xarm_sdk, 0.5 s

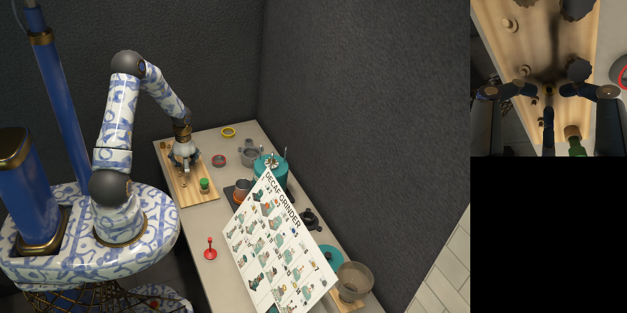R 237 387 827, 1 0 -100, 92 -39 1, 38, tips 0 -27 133, 23 13 132, -23 14 132. Base. Camera 330 -799 1957, 6 74 -67, 100 -6 2
arm.set_servo_cartesian([237.1, 387.4, 827.5, 179.4, 0.0, 67.3])
arm.set_gripper_position(226)
arm.move_thumb(0.0, -27.2, 132.8)
arm.move_index(23.0, 13.1, 132.2)
arm.move_middle(-23.3, 13.5, 132.2)
base.move(0.0, 0.0, 0.0)

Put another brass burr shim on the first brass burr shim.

arm.set_servo_cartesian([237.8, 387.0, 808.5, 179.4, -0.1, 67.3])
arm.set_gripper_position(225)
arm.move_index(23.0, 13.2, 132.2)
arm.move_middle(-22.9, 13.3, 132.1)
base.move(0.0, 0.2, 0.0)
